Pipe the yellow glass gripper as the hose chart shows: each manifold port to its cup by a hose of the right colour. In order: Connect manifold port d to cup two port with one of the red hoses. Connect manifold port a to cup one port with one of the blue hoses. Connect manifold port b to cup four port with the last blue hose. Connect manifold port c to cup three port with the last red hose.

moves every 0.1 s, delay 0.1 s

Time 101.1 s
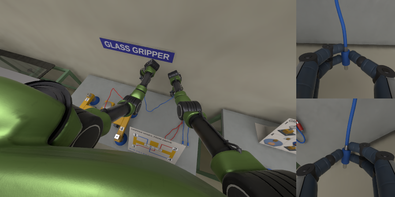C560 R563703371500600500428500569008t500488643i512513646m488512646e554622300 L494687401500600500408500538007t500513643i512489646m488488646e475637315

hold
hold
L500499498
L499499497
R500498498501501501500 L494498491500498498500
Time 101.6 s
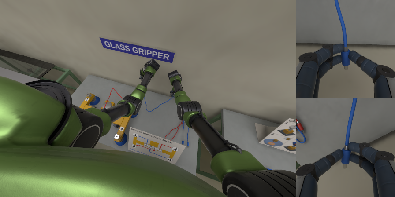C560 R563703371500600500428501569008t500488643i512513646m488512646e554623300 L494687401500600500408500538007t500513643i512489646m488488646e475637315

R500498498502501503500 L489499485500496496500
R501499497505502507500 L484504480499492491500
R501499497509503511500 L482512477498487485500
R502499496512504516500 L482519477498481479500
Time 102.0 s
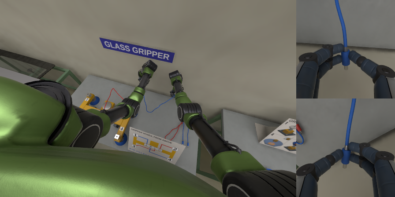C560 R563703371495600504430494571008t500488643i512513646m488512646e555627296 L490689396508600500405508532007t500513643i512489646m488488646e471641310

R502499496515506520500 L483524477497476475500
R503499496516508523500 L484526477497472471500
R503499496517509525500 L486524478496470470500
R503499496517510527500 L488520479495468469500
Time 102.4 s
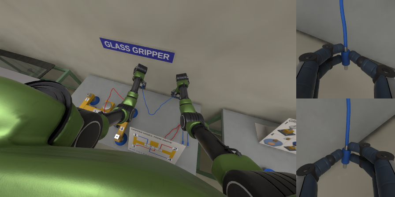C560 R563703371474594520439468573008t500488643i512513646m488512646e561636286 L486697390535593503407535505007t500513643i512489646m488488646e462647303

R502496496517511527500 L489516481494467469500
R501486495515513528500 L490511482493467469500
R498475494514514528500 L490506482493466469500
R494466491513515528500 L490500483492467470500
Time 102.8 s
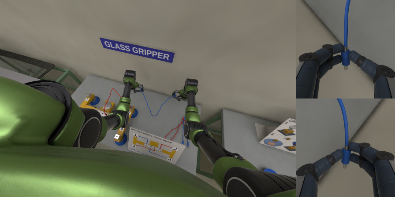C560 R563698370451576542466439571007t500488643i512513646m488512646e566643276 L483701385563575517431565468007t500513643i512489646m488488646e455651295

R489462486512515529500 L490496483491467470500
R483462481510516529500 L489492484491467470500
R478465477509516530500 L488489484490467469500
R472470473507516531500 L487485484489468469500
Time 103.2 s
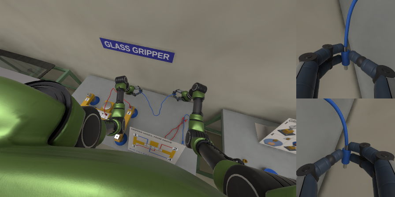C560 R558688367441557557494426567007t500488643i512513646m488512646e567649263 L480699381574558533465576445007t500513643i512489646m488488646e450654285

R467474469506517532500 L486481484488469468500
R461477465504517532500 L485477483488470467500
R457480462503518533500 L484474482488471467500
R452482458501518534500 L483470480487472466500
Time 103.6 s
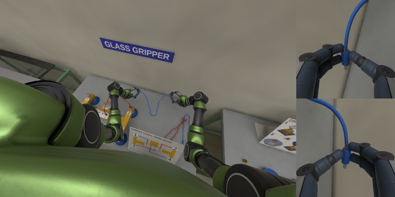C560 R548680358438533571531427561007t500488643i512513646m488512646e563655246 L476692377576537553512572432007t500513643i512489646m488488646e449656275

R447483454500518535500 L481467479487474465500
R441484450498518535500 L480464476487475464500
R438484447496517535500 L479462475488477464500
R438484447495516533500 L479461473489480466500
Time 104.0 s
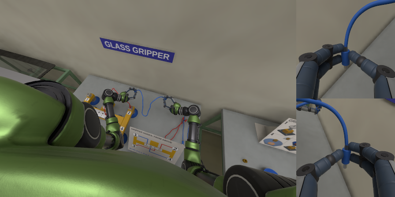C560 R531674344445512582566445552007t500488643i512513646m488513646e556657223 L470682371570519569554550432007t500513643i512489646m488488646e452657264

R441484448495514531500 L480462474491483468500
R448485454495511526500 L482466475493487473500
R455486460495509521500 L484471478495490478500
R464487468496506516500 L487477482497493483500
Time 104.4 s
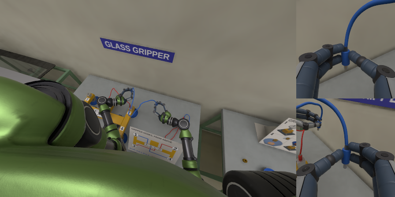C560 R514669331455502589585470544007t500488643i512513646m488513646e559653203 L464670364561506579576524439007t500513643i512489646m488488646e457656255

R473489475497504512500 L490483486498495488500
R483492484498502508500 L494489491499497492500
L497494495
hold
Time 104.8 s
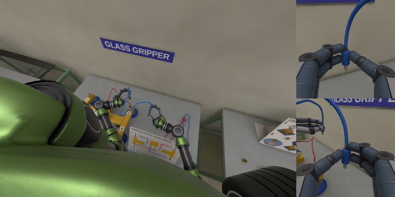C560 R507666325458501591589481541007t500488643i512513646m488513646e564651198 L461666361558501582581514443007t500513643i512489646m488488646e459656252

hold
hold
hold
hold
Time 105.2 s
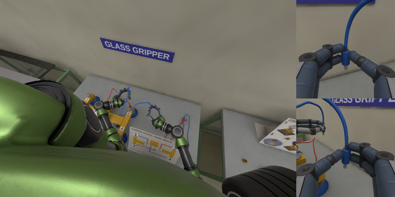C560 R507666324458500591589482541007t500488643i512513646m488513646e564651197 L461666361558500582581513443007t500513643i512489646m488488646e459656252

hold
hold
B499503499
B496508498
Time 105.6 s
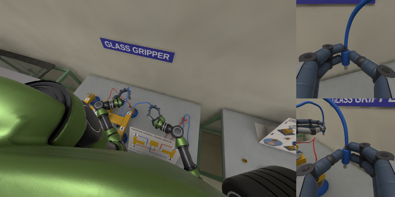C560 R507666324458500591589482541007t500488643i512513646m488513646e564651197 L461666361558500582581514443007t500513643i512489646m488488646e459656252

B493515496
B490521494
B487528492
B484533491
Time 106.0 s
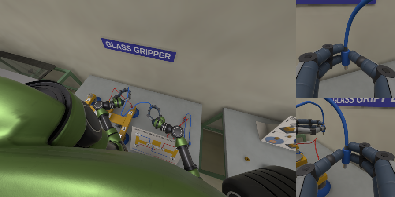C560 R506666324458500591589482542007t500488643i512513646m488513646e563651197 L460666360558500582581514443007t500513643i512489646m488488646e458656252

B482539490
B480543488
B478548487
B476552486
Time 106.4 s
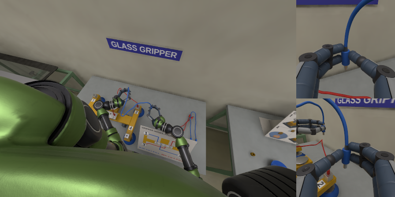C560 R507666324458500591589482542007t500488643i512513646m488513646e563651197 L461666361558500582581514443007t500513643i512489646m488488646e459656252

B474557485
B473561483
B472563482
B470565482
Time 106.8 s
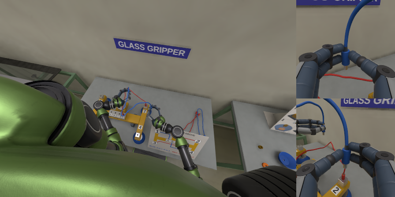C560 R507666325458500591589482542007t500488643i512513646m488513646e563651198 L461666361558500582581514443007t500513643i512489646m488488646e459656252

B469567482
B469569481
B469570481
B468570481
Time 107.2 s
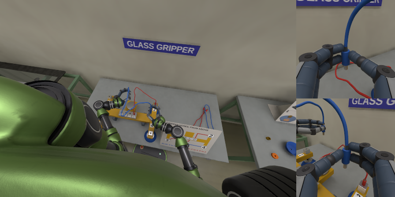C560 R507666325458500591589482541007t500488643i512513646m488513646e564651198 L461666361558500582581514443007t500513643i512489646m488488646e459656252

B469569481
B469567482
B470566482
B471564483
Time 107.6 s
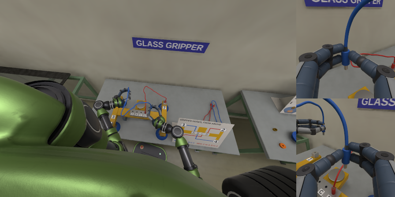C560 R507666324458500591589481541007t500488643i512513646m488513646e564651198 L461666361558500582581513443007t500513643i512489646m488488646e460656252

B473561483
B474558484
B475554485
B477550487
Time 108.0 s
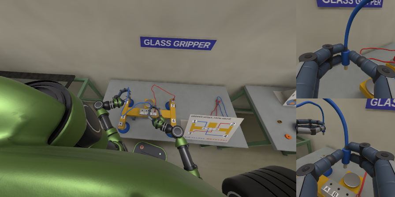C560 R507666324458500591589481541007t500488643i512513646m488513646e565651198 L461666361558500582581513443007t500513643i512489646m488488646e460656252

B479545488
B482540489
B484534490
B487529492
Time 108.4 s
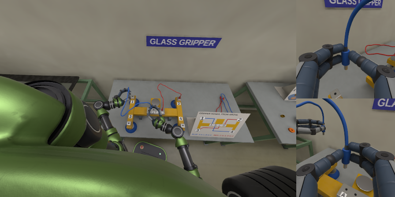C560 R507666324458500591589481541007t500488643i512513646m488513646e565651198 L462666361558500582581513443007t500513643i512489646m488488646e460656252

B489523494
B492517495
B495510497
hold
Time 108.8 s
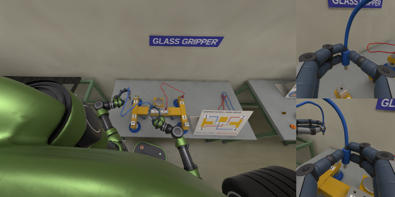C560 R507666324458500591589481541007t500488643i512513646m488513646e565651197 L462666361558500582581513443007t500513643i512489646m488488646e460656252

hold
hold
R502510504 L502508505
R501520509 L501518510500500499500
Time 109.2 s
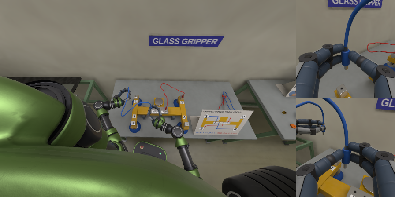C560 R506666325458500591589482541007t500488643i512513646m488513646e563651198 L461666361558500582581514443007t500513643i512489646m488488646e458656252

R502535516499499499500 L501530517
R504545521 L502539522500500498500
R508554526 L504548527
R511559528 L507554530500499499500
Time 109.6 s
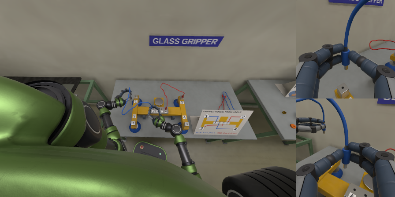C560 R508679330457501590589481542007t500488643i512513646m488513646e561654205 L462677367558499581581512443007t500513643i512489646m488488646e456657258

R514561529 L510558531499499500500
R515559528499500501500 L512559529
R513551525500501501500 L513555524498500502500
R511543520 L513549519
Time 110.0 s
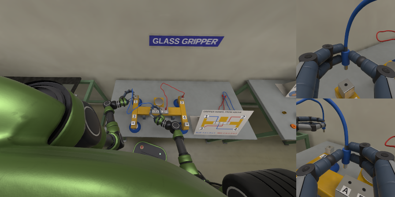C560 R512697339457501590589482543007t500489643i512513646m488513646e558656218 L465695376557499582581512443007t500513643i512489646m488488646e449657269

R507532515500502501500 L512538513
R505523510 L509528508498500502500
R502514506 L507517504
R501507502
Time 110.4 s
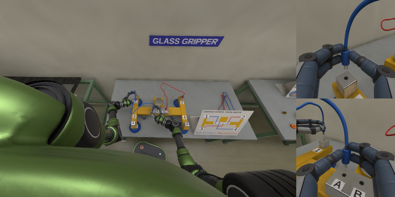C560 R514706343458500591589483541007t500489643i512513646m488513646e557657227 L468706380558501582581512443007t500513643i512489646m488488646e447656276

hold
hold
hold
hold
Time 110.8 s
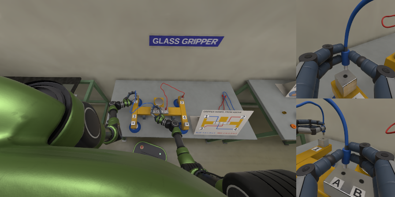C560 R514707344458500591590483541007t500489643i512513646m488513646e557657228 L468707380558502582581512443007t500513643i512489646m488488646e447656277

hold
hold
R500500499
hold
hold
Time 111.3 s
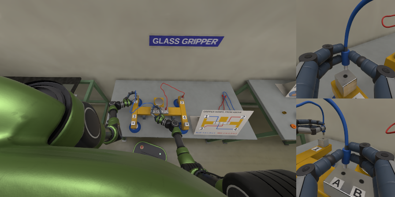C560 R514707344458501591590483541007t500489643i512513646m488513646e557657228 L468707380558502582581512443007t500513643i512489646m488488646e447656277

R500499499
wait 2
R499503499501500501500 L499503498501501500500
R499506498 L498507498
R499508498 L497509498
R499508498 L498509499
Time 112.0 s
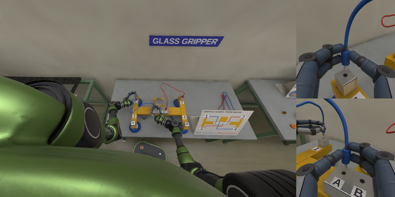C560 R514708344458500591590483541007t500489643i512513646m488513646e557657229 L468708380558501581581513442007t500513643i512489646m488488646e446655279

R499508499 L499508499
R500508499 L500508498
R500508499 L500507498
R500507499 L500506499
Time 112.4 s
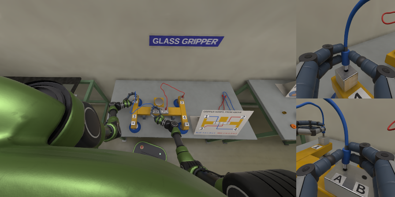C560 R513711344458499591590483541007t500489643i512513646m488513646e557657231 L468711380558501581580513442007t500513643i512489646m488488646e445655281

R500505499 L500505499
hold
hold
hold
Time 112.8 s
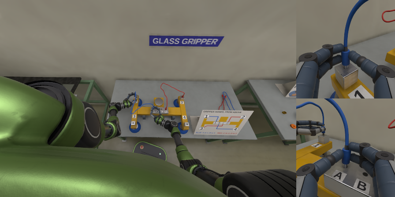C560 R513712344458499591590483541007t500489643i512513646m488513646e557657232 L468712380558501581580513442007t500513643i512489646m488488646e444654283

hold
hold
R500504499499500500500 L500504499499500501500
R500507499 L500507499
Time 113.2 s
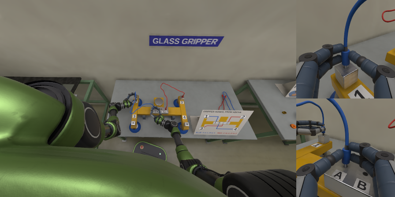C560 R513712344458499591590483541007t500489643i512513646m488513646e557657232 L468712380558501581580513442007t500513643i512489646m488488646e444654283

R500511499 L500510499
R500513499 L501513499
R500513500499500500500 L500513499
R500515499 L501516499
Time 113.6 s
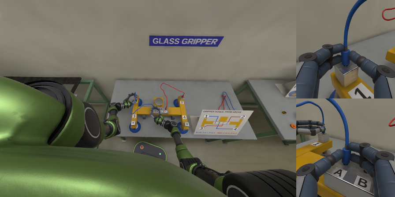C560 R513714345458499591590483541007t500489643i512513646m488513646e557657236 L468714381559501581580513442007t500513643i512489646m488488646e443654287

R500517499 L500518499
R500517500 L501516500
L501516499
hold
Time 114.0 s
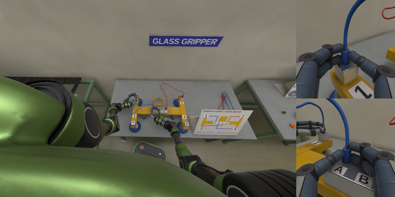C560 R513716346458498591590483541007t500489642i512514646m488513646e556656240 L467716382559499581580514442007t500512643i512488646m488488647e442652292

hold
hold
hold
hold
